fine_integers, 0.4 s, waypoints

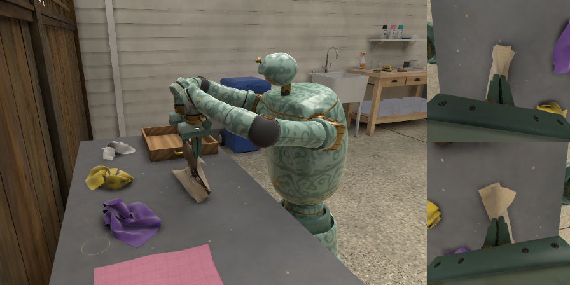R 549 -84 161, -5 1 -100, -100 1 5, 2. L 547 81 161, -5 0 -100, 100 -1 -5, 2. Base. Camera 821 1053 563, -31 -89 -33, -94 33 0
54864,-8400,16056,21942,-22090,-601,244,54672,8111,16120,-22017,-21855,507,249,0,0,0

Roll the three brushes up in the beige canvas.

54975,-8405,16998,21943,-22092,-593,320,54793,8108,17056,-22014,-21850,532,320,1,-13,-1
